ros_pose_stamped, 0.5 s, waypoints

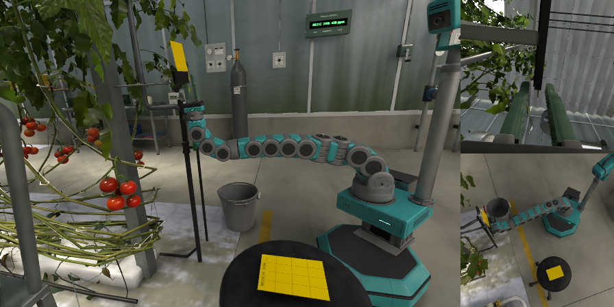R 665 -483 1019, 6 -7 100, -71 70 9, 24. Camera 1045 448 1010, -49 -81 -32, -85 53 -6
pose: {position: {x: 0.6653, y: -0.4831, z: 1.0193}, orientation: {x: 0.041, y: 0.014, z: 0.383, w: 0.923}}
gripper: {position: 0.0242}

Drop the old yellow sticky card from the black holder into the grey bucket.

pose: {position: {x: 0.6654, y: -0.4831, z: 1.0192}, orientation: {x: 0.041, y: 0.014, z: 0.383, w: 0.923}}
gripper: {position: 0.0002}
